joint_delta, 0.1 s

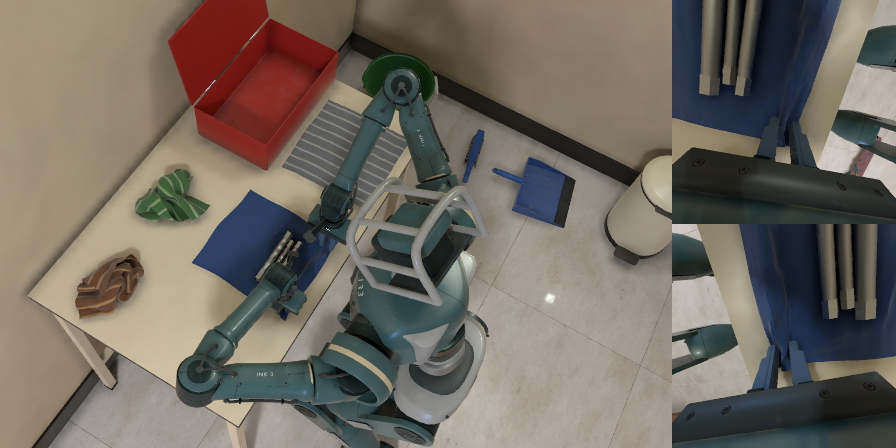R joints 125 34 -129 138 -82 53 0, 289 -116 14, 0 9 -100, 100 2 0, 16. L joints 101 38 -105 135 -90 72 5, 295 88 14, 1 -11 -99, -100 0 -1, 16. Torso joints 263. Base. Camera -59 686 1758, 18 -44 -88, -86 -50 7

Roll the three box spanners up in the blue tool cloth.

R496499499493500500495495 L498501499494499499493494 B500500500
